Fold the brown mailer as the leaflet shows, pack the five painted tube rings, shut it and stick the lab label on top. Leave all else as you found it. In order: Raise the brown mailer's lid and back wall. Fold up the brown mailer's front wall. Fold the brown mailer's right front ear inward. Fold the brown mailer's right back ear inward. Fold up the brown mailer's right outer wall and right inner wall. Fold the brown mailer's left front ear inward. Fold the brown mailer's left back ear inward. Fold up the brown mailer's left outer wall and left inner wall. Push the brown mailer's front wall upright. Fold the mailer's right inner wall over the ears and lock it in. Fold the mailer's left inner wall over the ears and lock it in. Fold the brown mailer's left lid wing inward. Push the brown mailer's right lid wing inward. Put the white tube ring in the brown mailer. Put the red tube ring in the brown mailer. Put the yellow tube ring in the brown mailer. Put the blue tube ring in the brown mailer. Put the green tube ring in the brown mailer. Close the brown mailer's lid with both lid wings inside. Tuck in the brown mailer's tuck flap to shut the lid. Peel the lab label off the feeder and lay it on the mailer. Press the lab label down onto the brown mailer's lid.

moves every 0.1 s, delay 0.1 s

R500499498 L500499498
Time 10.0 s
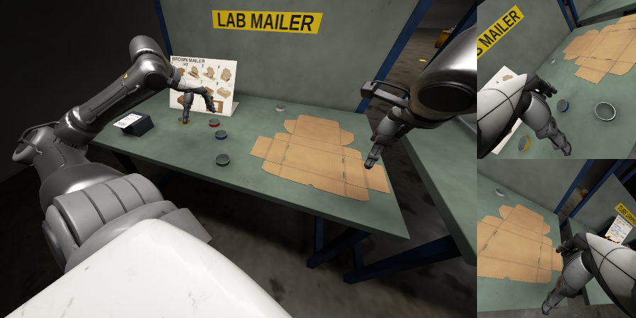C546 R583564328500600500569500573104t509490633i525612635m507613635r489613631e627517247 L461576390500600500431500427104t509510633i525388635m506387635r489387631e378566329

R500498498 L500497498
R500494499e500495501 L500493498e500493501
R500488499e500489501 L500487499e500487501
R500482498e500483501 L500482499e501482501
R500477498e500480501 L500477498e501478501
R500472498e499476501 L500472498e501475502
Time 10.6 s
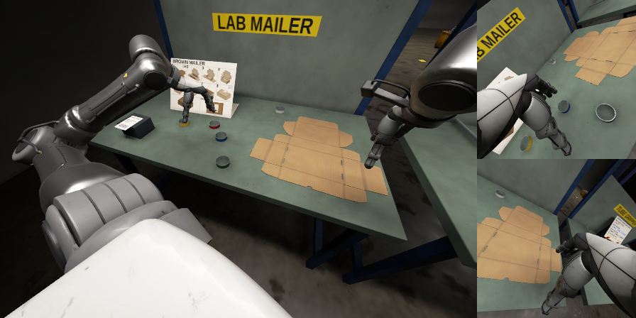C546 R583564328500600500569500573104t509490633i525612635m507613635r489613631e627516247 L461576390500600500431500427104t509510633i525388635m506387635r489387631e378565329

R500472498e499476501 L500471498e501474502
R500474498e499477501 L500473498e501475502
R500476499e499478501 L500476498e500476501
R500479499e499480501 L500479499e500478501
R500480498e500482501 L500480499e501480501
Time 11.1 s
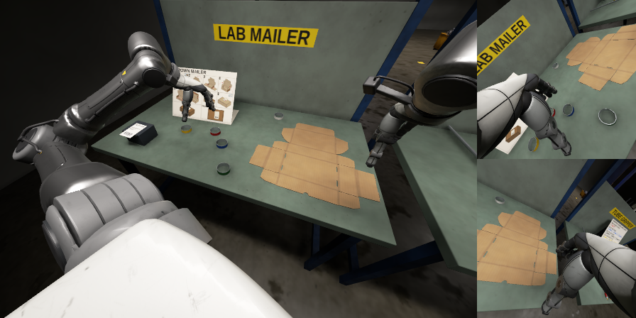C546 R583562328500600500569500573104t509490633i525612635m507613635r489613631e626515247 L461574390500600500431500427104t509510633i525388635m506387635r489387631e378564329

R500479498e500481501 L500478498e501479501
R500479498e500480501 L500478498e500479501
R500480498e500481502 L500480498e500480501
R500479498e500480502 L500479498e500479500
R500476499e499478502 L500476498e500476501
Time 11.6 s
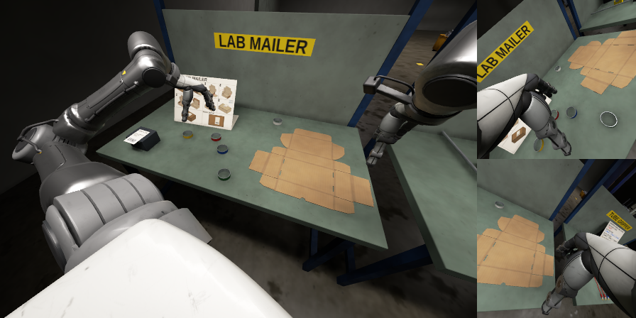C546 R583563328500600500569500573104t509490633i525612635m507613635r489613631e627515247 L461574390500600500431500427104t509510633i525388635m506387635r489387631e379565329

R500477498e499479501 L500476498e500477501
R500480498e500481501 L500479498e501480501
R500479498e500480502 L500478499e501479501
R500476498e499478502 L500476499e500476501
R500477498e499479501 L500477498e500476501
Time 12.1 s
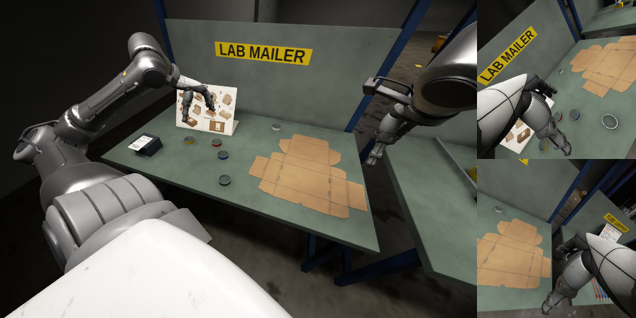C546 R583563328500600500569500573104t509490633i525612635m507613635r489613631e627515247 L461574390500600500431500427104t509510633i525388635m506387635r489387631e379565329

R500479498e499481501 L500479498e500479501
R500483498e500484502 L500483498e500482500
R500488498e501487502 L500488498e500486499
Le500492499
hold
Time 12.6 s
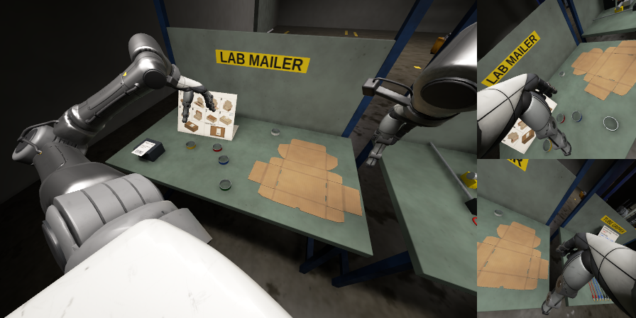C546 R583564328500600500569500573104t509490633i525612635m507613635r489613631e627517247 L461576390500600500431500427104t509510633i525388635m506387635r489387631e378566329

hold
hold
hold
hold
L500498498 B506498506
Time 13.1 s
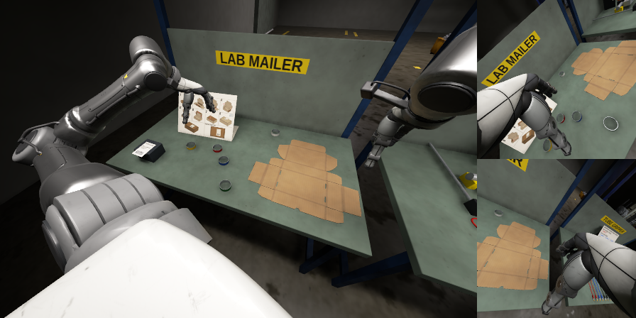C546 R583565328500600500569500573104t509490633i525612635m507613635r489613631e627517247 L461576390500600500431500427104t509510633i525388635m506387635r489387631e378567328

B516494517
B528489529
B537486539
B545484547
R502500500 B551482553
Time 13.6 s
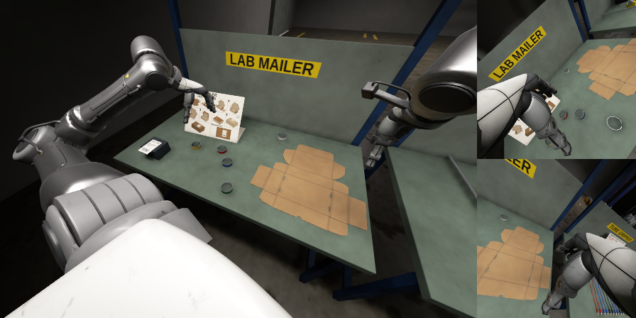C546 R584565328500600500569500573104t509490633i525612635m507613635r489613631e627518247 L462576390500600500431500427104t509510633i525388635m506387635r489387631e379566330

B554481555
B552482555
B548483551
B542485544
B534488535
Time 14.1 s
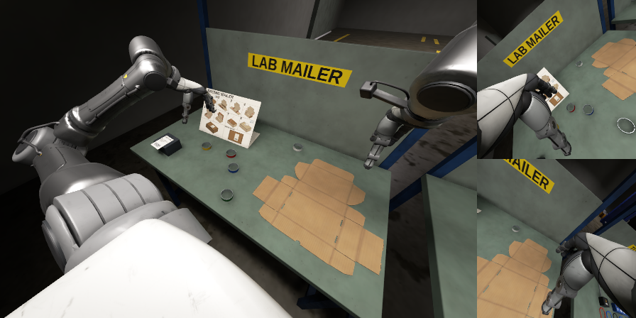C546 R583565328500600499569500573104t509490633i525612635m507613635r489613631e626517247 L461576390500600500431500427104t509510633i525388635m506387635r489387631e377567328

B523491524
B511495512
hold
hold
hold
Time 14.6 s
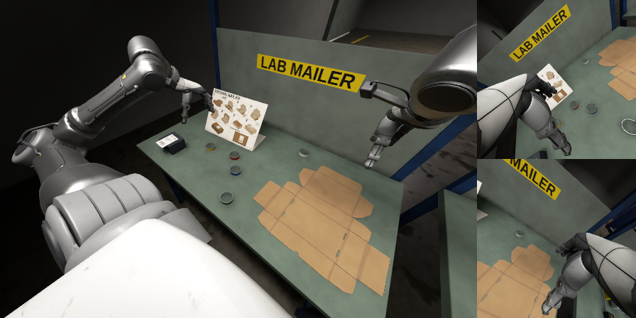C546 R583564328500600500569500573104t509490633i525612635m507613635r489613631e627517247 L461576390500600500431500427104t509510633i525388635m506387635r489387631e378567328

hold
hold
hold
hold
hold
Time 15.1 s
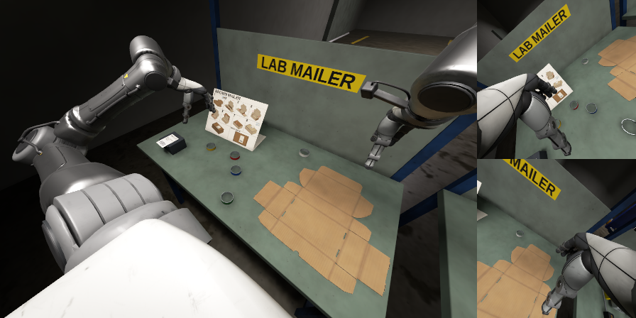C546 R583565328500600499569500573104t509490633i525612635m507613635r489613631e626517247 L461576390500600500431500427104t509510633i525388635m506387635r489387631e378566328

hold
hold
hold
L502501500500500499500
L504505502499500498500e502505502
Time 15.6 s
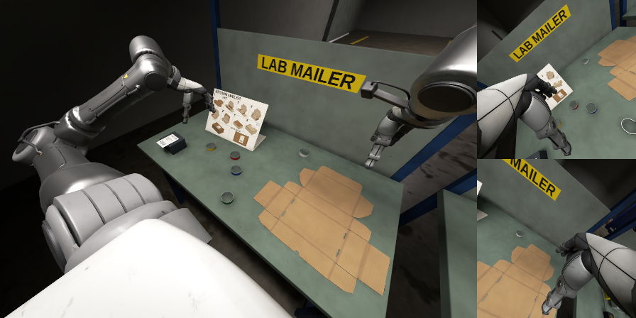C546 R583565328500600500569500573104t509490633i525612635m507613635r489613631e627517247 L461576390500600500431500427104t509510633i525388635m506387635r489387631e378567329

L507510505497501497500e506511506
L511516509496501495500e510517508
L516522512496501493500e513521509
L522527513495502492500e517526511
L530533514494503491500e523530515
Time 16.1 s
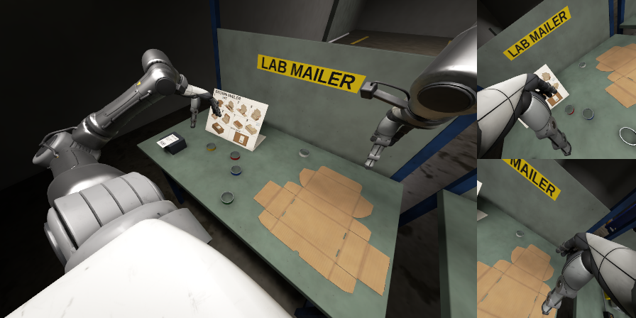C546 R583565328500600500569500573104t509490633i525612635m507613635r489613631e627517247 L469586395510599492430501429104t509510633i525388635m506387635r489387631e384576332

L539537514493505490500e528531518
L549542513493506490500e534534520
L559544510493507490500e541535522
L570546506494508491500
L580545500495510492500
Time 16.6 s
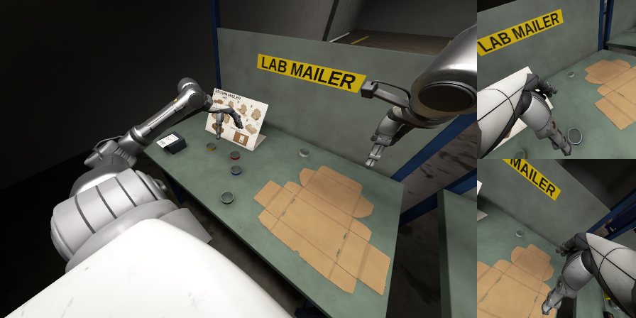C546 R583564328500600500569500573104t509490633i525612635m507613635r489613631e627517247 L496608401523594476422503437104t509510633i525388635m506387635r489387631e402592343

L589543492495512493500e561526526
L596541484497513495500e566520526
L600537477500514496500e570514525
L600532470502516497500e573508523
L597527465504517499500e574500521
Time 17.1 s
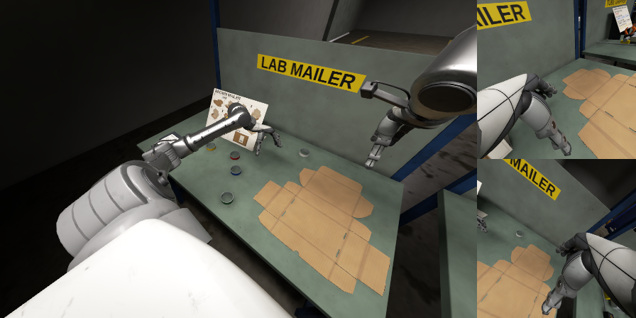C546 R583564328500600500569500573104t509490633i525612635m507613635r489613631e626517247 L539628395523591465411505456104t509510633i525388635m506387635r489387631e428600354

L592523461507517500500e574494517
L584519460509516501500e572489513
L576515461511516502500e569484510
L566512464513515502500e564480507
L556508469514514502500e558478504
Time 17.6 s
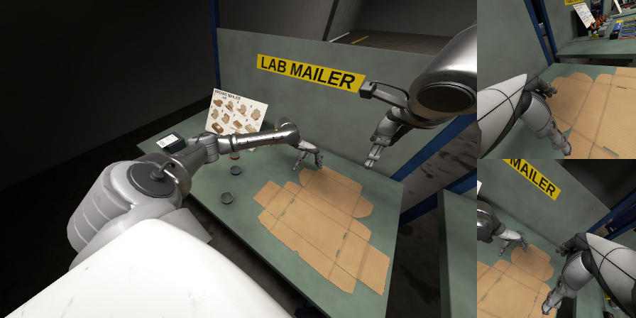C546 R582565328500600500569500573104t509490633i525612635m507613635r489613631e626517247 L585640375508596474401505488104t509510633i525388635m506387635r489387631e471593363

L547505474514513502500e552477501
L539503479513511502500e546478499
L531502485512509501500e539480498
L524500489511508501500e532483497
L518499492509506501500e525486496
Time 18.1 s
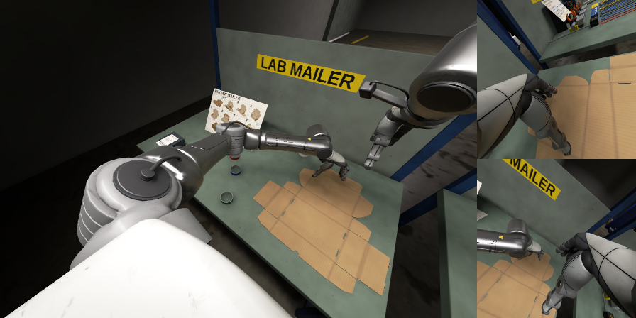C546 R582564328500600500569500573104t509490633i525612635m507613635r489613631e625517247 L604643367501600494400501509104t509510633i525388635m506387635r489387631e492582363

L511498495506504500500e518490497
L505499497503502500500
L501499499
hold
hold
L499499498
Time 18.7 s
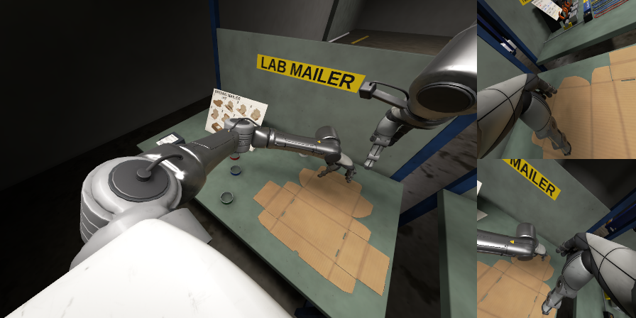C546 R582565328500600500569500573104t509490633i525612635m507613635r489613631e626517247 L608643366500600500401500513104t509510633i525388635m506387635r489387631e496580363

hold
R498500498500500502500
R494503498501500505500e502504498
R489506498501501509500e502504498
R484508498501502513500e504507497
R478509498501502519500e505507495
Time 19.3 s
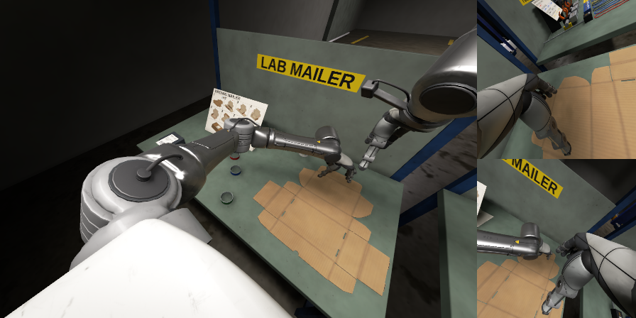C546 R578567328488599501569508572104t509490633i525612635m507613635r489613631e627518246 L608643366500600500401500512104t509510633i525388635m506387635r489387631e496580363

R473509497501504524500e507510493
R469506497501506529500e508512492
R466503497501509534500e509514490
R464497498500512538500e510514488
R464489501499516543500e510515487
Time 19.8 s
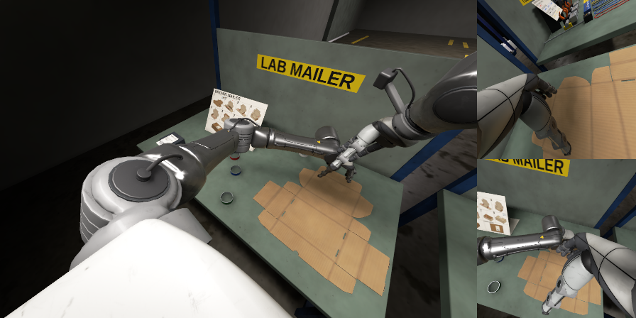C546 R559569327440580507565543563104t509490633i525612635m506613635r489613631e630522242 L608643366500600500401500512104t509510633i525388635m506387635r489387631e496580363

R468480505498520548500e511516484
R476471510496524552500e511518483
R490465517493529555500e511521483
R507460524491534558500e512522480
R528460531489538560500e510522481
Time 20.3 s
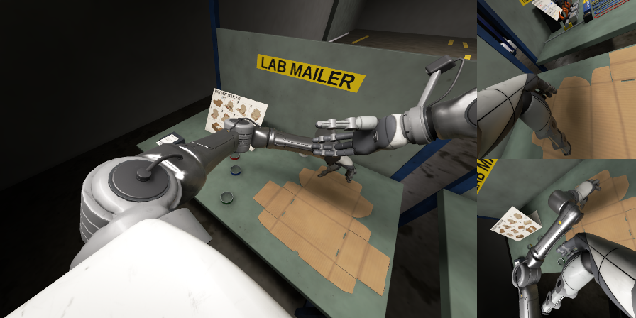C546 R549551337410506543522591534104t509490633i525612635m506613635r489613631e635529233 L608643366500600500401500512104t509510633i525388635m506387635r489387631e496580363

R551466536487541562500e511523478 L499499499
R575478537486545563500e510522477
R598496533485549564500
R616517523484553563500
R628540508484555562500
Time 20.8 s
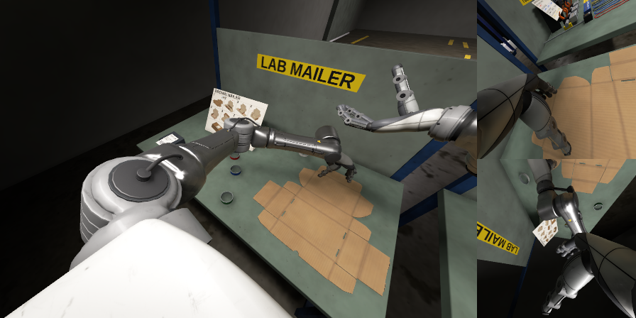C546 R594542356497464593441576527104t509490633i525612635m506613635r489613631e640538222 L608643366500600500401500512104t509510633i525388635m506387635r489387631e496580363

R631562488484558559500e505519477
R628583465484561556500
R618597441484564551500
R602600424484563544500
R579590423483557536500e501517492
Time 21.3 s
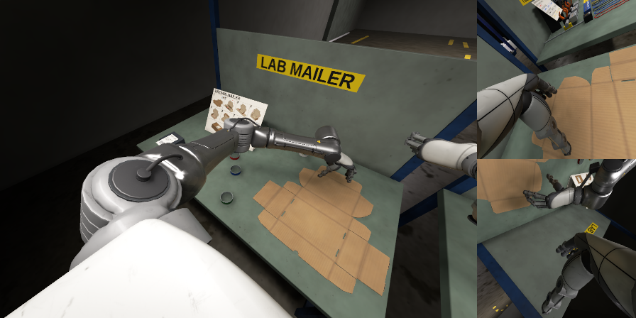C546 R661587334585532541450529582104t509490633i525612635m506613635r489613631e642547209 L608643366500600500401500512104t509510633i525388635m506387635r489387631e496580363

R555572435482546529500e499517501
R532554455483532524500e498518511
R517543470484522523500e497517517
R505539479486515523500e496521518
R495533484488511523500e495520516
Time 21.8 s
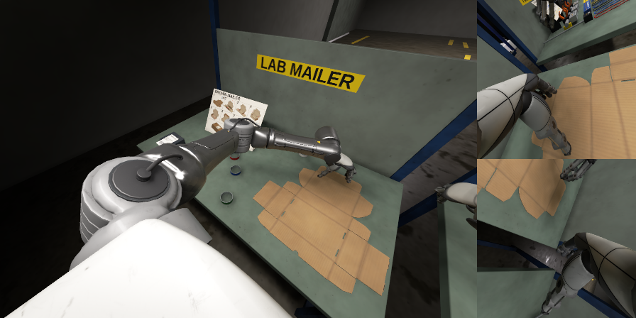C546 R678619309568571480483541590104t509490633i525612635m506613635r489613631e641556211 L608643366500600500401500512104t509510633i525388635m506387635r489387631e496580363

R488530485490508524500e495520515
R483526487492506523500e495518513
R481522490494504522500e496514514
R479518493495502520500e495513512
R480514495497501517500
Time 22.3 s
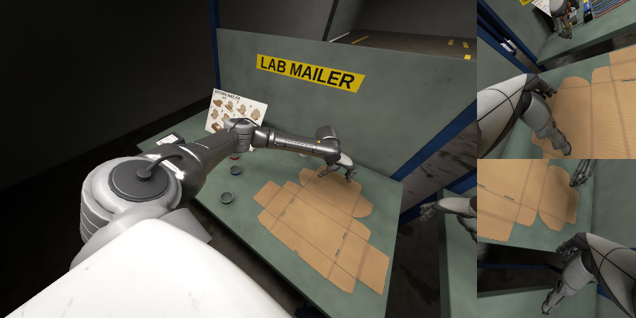C546 R668633302533588464474545586104t509490633i525612635m506613635r489613631e639564216 L607643366500600500401500512104t509510633i525388635m506387635r489387631e496580363

R482510497498501514500
R485507497499501512500
R488504498499500509500
R493502499499500505500
R496500499500500502500
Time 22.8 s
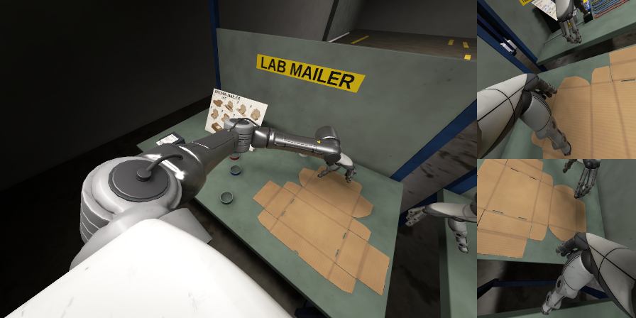C546 R661638301516591462466541585104t509490633i525612635m506613635r489613631e638567217 L607643366500600500401500512104t509510633i525388635m506387635r489387631e496580363

hold
hold
hold
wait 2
R497498500
hold
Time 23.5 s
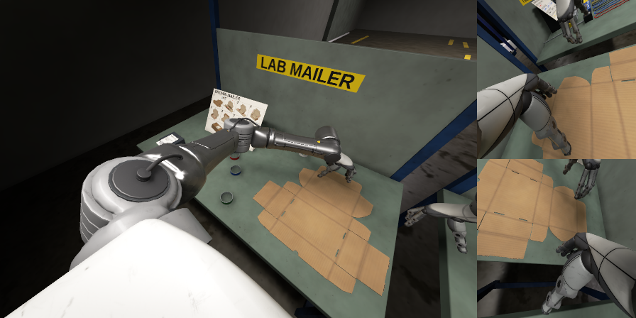C546 R661638301515591462466540585104t509490633i525612635m506613635r489613631e638567217 L607643366500600500401500512104t509510633i525388635m506387635r489387631e496580363

R498498499
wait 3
Rt501508502i500505498m500502500
Rt505535505i501516493m500511498r499506498
Rt512572497i503530482m499533490r498513496
Rt518595473i504535474m498545480r495531485
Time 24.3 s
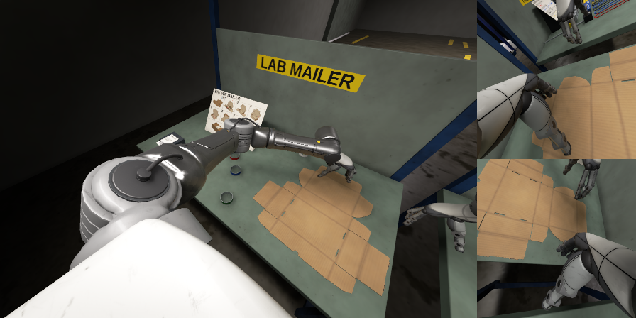C546 R661637301515591462466541585094t512512638i526624630m507621634r488617630e638567217 L607643366500600500401500512104t509510633i525388635m506387635r489387631e496580363

Rt516577466m498531483r494529484
Rm499515488r495525481
Rm500508492r497513488
Rt502507493i500503496m500505495r499507492
R499499500i500503496m500503497 Lt500499500i500501500m500501500r500501500
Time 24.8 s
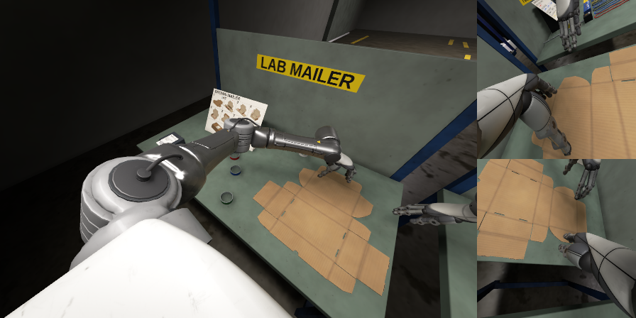C546 R661637301515591462466540585040t530602604i529652609m505664612r481655607e638567217 L608643366500600500401500512104t509510633i525388635m506387635r489387631e496580363

R505506506m500501499 Lt501496501i500504501m500505500r500505500
R512515515 Lt501493500i500507500m500508500r500508500
R515529518 Lt501491500i500509500m500510500r500510500
R513539516 Lt502490500i500510500m500510500r500510500
R507543509 Lt502490500i500510500m500510500r500510500
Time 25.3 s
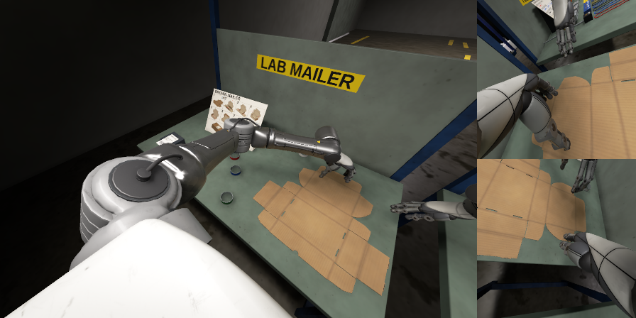C546 R666646307514591462466541585037t530605601i528652609m505665610r481656605e634573229 L608643366500600500401500512087t510501634i525398635m506397635r489397631e496580363

R501538502500500499500 Lt500491501i500505501m500502500r500505500
R499525498 Lt500499500i500499500m500501500r500501500
L499499499t500499500i500501500m500503500r500502500
L505506506t500491500i500503500m500503500
R498499499 L513515514t502473497i499514499m500508499
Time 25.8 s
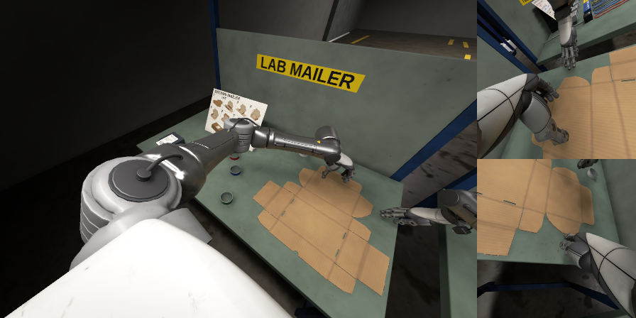C546 R668660308515591462466541585037t530605601i528652609m505665610r481656605e630578234 L608643366500600500401500513072t511493634i525404636m506405635r489404631e497580362

L515528516501500499500t500501500i500500499m500501500
L513539514t499507500i500500499m500502500r500503500
L507544508t498515500i501494500m500497500r500501500
L502541502
L498533499r500499500
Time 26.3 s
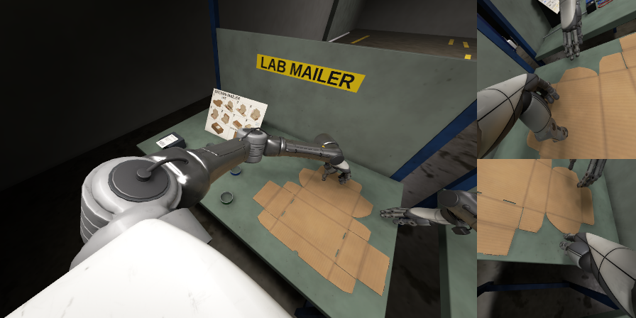C546 R667660308515591462466541585037t530605601i528652609m505665610r481656605e630579233 L614661373500600499401500513067t512490634i525407635m506407635r489407631e509587352

L497524498t500501500r500499500
L498518498
L498516499
L498511498
Lm500500501
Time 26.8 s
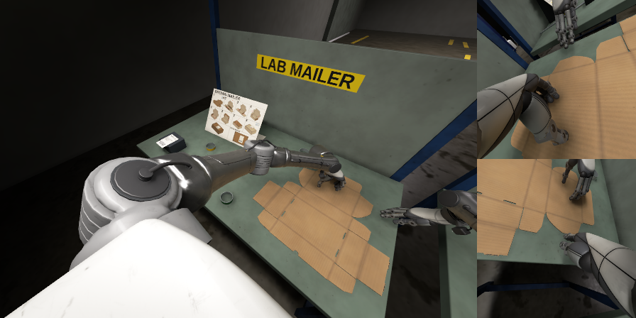C546 R668660309515591462466541585037t530605601i528652609m505665610r481656605e630579234 L615672373501600500401501512070t511493633i525407635m506407635r489406631e513591347

Lt500498501
Lm500500501
hold
Li499499500
Lt501497500m500499501
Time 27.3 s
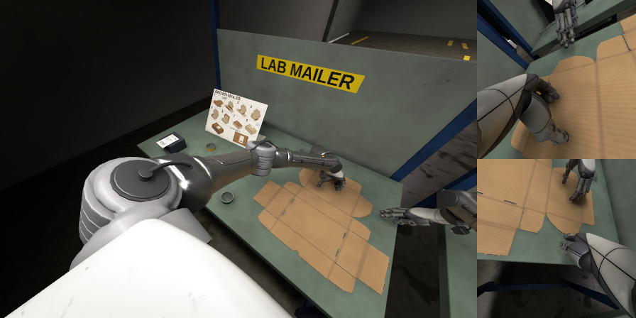C546 R668660309515591462466541585037t530605601i528652609m505665610r481656605e630579235 L615671374501600501401500512070t511494634i525407635m506407635r489406631e514591348

R500499501 Lt501496500
Lm500498501
hold
R499500501 Lt501495501i500499501
Lm501498502
R499503501500499500500 L495509499
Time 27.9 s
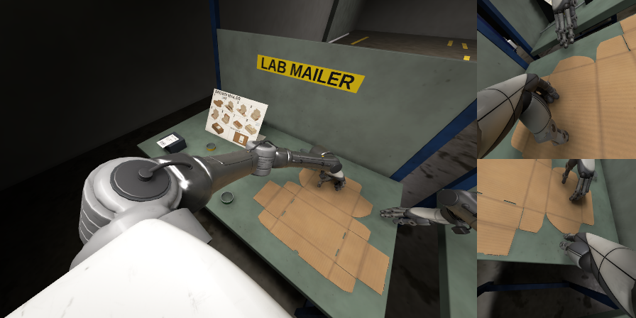C546 R668660309515591462466541585037t530605601i528652609m505665610r481656605e630579236 L615671374501600501401501512070t511493634i525407636m506407635r489406631e514591348

R500510502500497500500 L493510497t500497500i500498500
R500517504500496500500 L492511496t500494500i500501500m500501500
R500520506500495500500 Lt500490500i500506500m500504500
R498516507500496500500 Lt501485499i499509499m500506499
R494508507 Lt500486499
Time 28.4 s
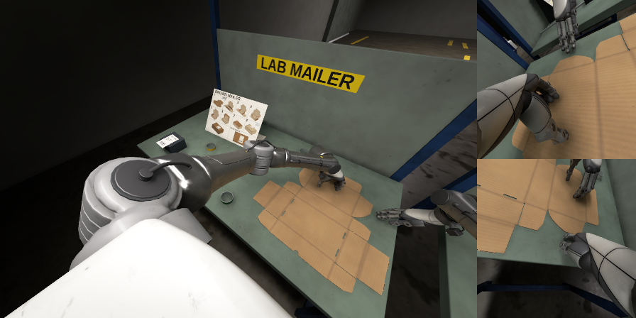C546 R669667311517591463461540583038t530605601i528652609m505666610r481656605e624582244 L615671373501600501401501513069t512491634i525406636m506405635r489406631e512591348

R490504507499499499500 Lt500488500i500507500m500503500
R489503507 L496511495t500493500i500503500m500499500
R489503507 Lt500496500i501502500m500498500
R488503507m502501499 Lt500498500i501501500m500498500
R488504507m503503497 Lt500499500i501500500
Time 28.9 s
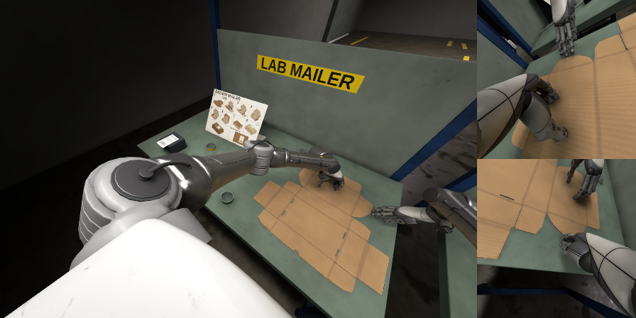C546 R666667315517592466461538584035t530605601i528652609m502661615r481656605e624583245 L614672374500600501401500513063t512488634i524409635m507409635r489406631e513592349

Rm505506494 Lt499500500m500498500
R492503503 Li501498500
R493498502m506511488 Lt500501501i501498501
R492492503497498500500m507513487
R492487503500498501500m508514485 Lm500499501
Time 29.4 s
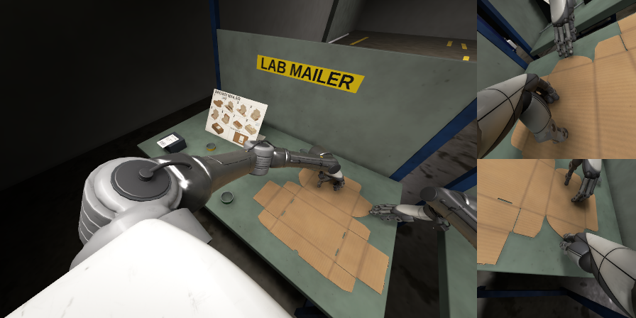C546 R664666316517592465462539584033t530605601i528652609m500657618r481656605e625582244 L614671374500600501401500513064t512490634i524411635m506408635r489406631e512592349

R492484503504498503500m508515484
R492485503508498505500m509516482e509495488
R495492500510497506500m510516480
R506505491510497506500m511517479 Lt500501500i501496500
R513520486510498506500m509511484
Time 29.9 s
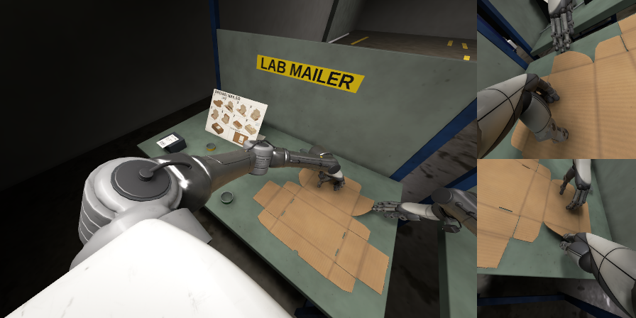C546 R663661316513596474460529587036t530605601i528652609m504663613r481656605e629581236 L614671374501600501401501513065t512490634i524411635m506407635r489406631e512592349

R511533488510499506500m505505492
R501534496509499505500m503501498
R491522506506499503500m503500500
R487507510m502499502
R490500507501500500500m500499502
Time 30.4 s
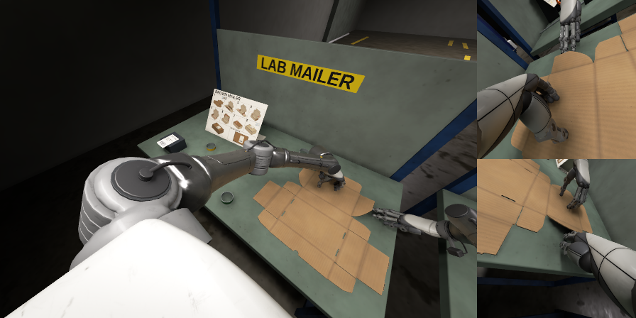C546 R665675314504599490457511589041t530605601i528652609m513673600r481656605e624589237 L614671373501600501401501513065t512490634i524410635m507407635r489406631e512592349

Rm499501499
R499499500m497500501
Rm494499502
Rm494498503
Rm495498502
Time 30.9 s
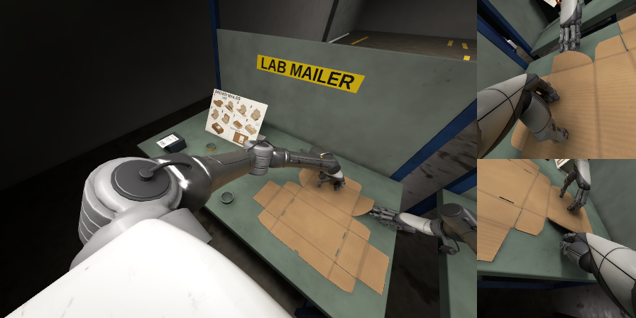C546 R664675315504599490457511589040t530605601i528652609m508671604r481656605e624590237 L614671373501600501401501513065t512490634i524410635m506407635r489406631e512592349

Rm495498502
Rm496497503 L495510498
Rm498497503 L495500497t500502500i501496500m500499500r500499500e498498503
Rm500497503 L494487497t499504500i501493500m500497500r500497500
Rm500497503 L486479491500498500500t499506500i500493500m500496500r500495500
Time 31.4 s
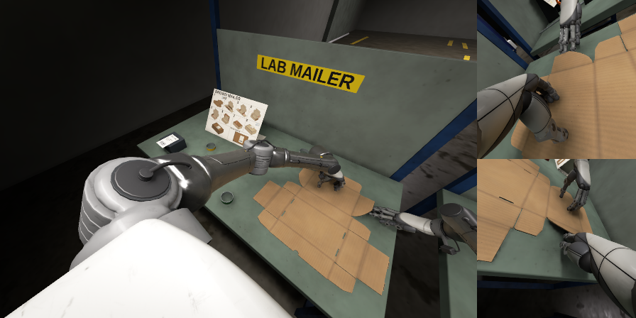C546 R664675315504599490457511589037t530605601i528652609m502665610r481656605e624590236 L613671372500600501401500512068t512491634i525407635m506406635r489406631e509590351

Rm501499502 L474476482500496500500t499505500i500495500m500496500
L463485473499495500500
L460493470499495500500
Rm501500500 L460500470499494500500
Rm501501499 L460502470499494500500
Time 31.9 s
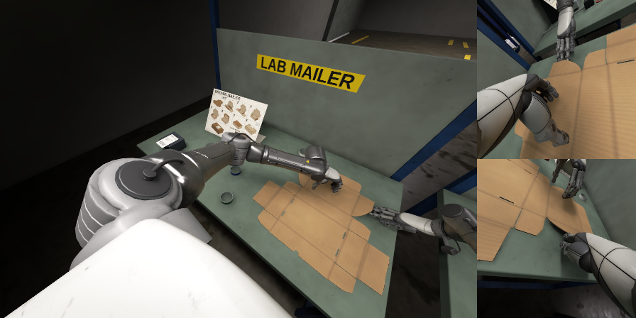C546 R664675315504599490457511589037t530605601i528652609m503664612r481656605e625590235 L601663363500600501400500506078t511496634i525401635m506402635r489401631e490593359

Rm501501498 L460501470499494500500
Rm501501498 L460500470500494501500
L460500470500494501500
Rm501500500 L460501469499494501500
Rm501499501 L460501470499494501500
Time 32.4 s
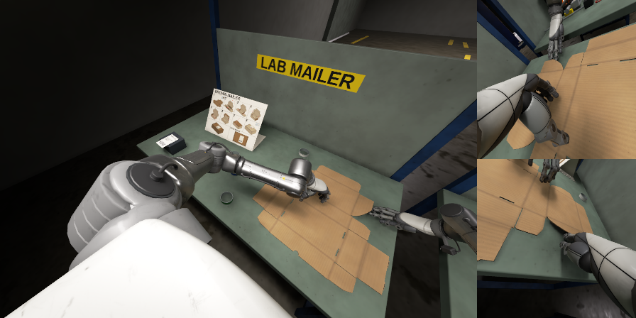C546 R664675315504599490457511589037t530605601i528652609m505665610r481656605e624590236 L579663346501600501400501494079t511496634i525401635m506402635r489401631e465605357

Rm500501500 L460500470500494500500
L460500470500494500500
L461501469500494501500e470512488
L465501473500495501500
L470500477500496501500
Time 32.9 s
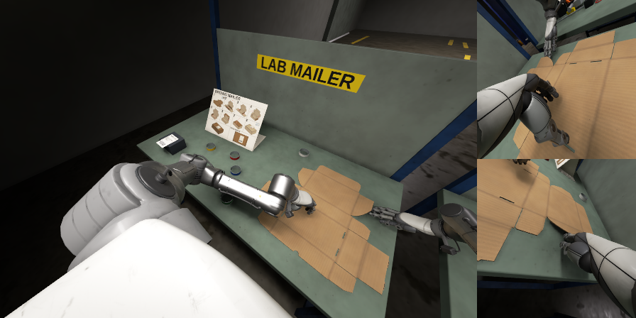C546 R664675315504599490457511589038t530605601i528652609m505666610r481656605e624589236 L560664331501600501402501483079t511496634i525401635m506402635r489401631e448612350

L481500485499497501500
L492500493
hold
hold
Lt500499500i500498500
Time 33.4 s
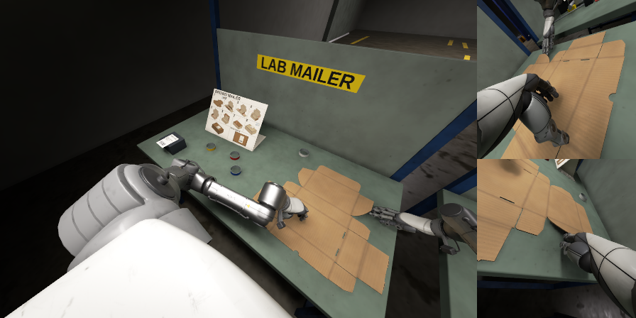C546 R664675315504599490457511589038t530605601i528652609m505666610r481656605e624590236 L553664326500600500402500479079t511496634i525401635m506402635r489401631e444614348

Lt503481502i501485497m500492501r500497500
Lt508449499i502467488m500478500r499484498
Lt514423484i503457479m499452489r496464490
Lt516420465i503462474m498446478r494456482
Lt511449470i502478481m498461477r494467482
